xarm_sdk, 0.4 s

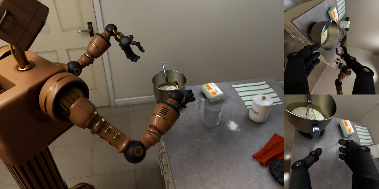R 652 -462 203, 73 19 -66, 58 -68 45, 45, tips 0 -35 145, 23 27 146, 0 27 147, -23 27 147. L 720 -74 334, 14 -82 -56, 10 -55 83, 64, tips 0 42 145, 23 -40 146, 0 -40 146, -23 -40 147. Camera -360 -1019 1193, 58 51 -64, 63 -78 -5
right.set_servo_cartesian([652.0, -461.5, 202.6, 145.8, -37.2, 63.1])
right.set_gripper_position(302)
right.move_thumb(0.0, -35.2, 144.8)
right.move_index(23.0, 27.1, 146.5)
right.move_middle(0.0, 27.3, 146.6)
right.move_ring(-23.0, 27.2, 146.7)
left.set_servo_cartesian([720.2, -74.0, 334.1, 124.1, -0.1, 9.9])
left.set_gripper_position(433)
left.move_thumb(0.0, 41.8, 145.1)
left.move_index(23.0, -40.3, 146.5)
left.move_middle(0.0, -40.1, 146.4)
left.move_ring(-23.0, -40.3, 146.9)

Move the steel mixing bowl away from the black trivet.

right.set_servo_cartesian([653.5, -426.7, 208.9, 145.5, -26.9, 76.6])
right.set_gripper_position(283)
right.move_thumb(0.0, -30.7, 144.7)
right.move_index(23.0, 28.9, 146.8)
right.move_middle(0.0, 28.4, 147.0)
right.move_ring(-23.0, 28.8, 147.0)
left.set_servo_cartesian([720.1, -73.9, 334.2, 124.1, -0.1, 9.8])
left.set_gripper_position(434)
left.move_thumb(0.0, 42.3, 145.1)
left.move_index(23.0, -40.6, 146.5)
left.move_middle(0.0, -40.0, 146.6)
left.move_ring(-23.0, -39.9, 146.8)
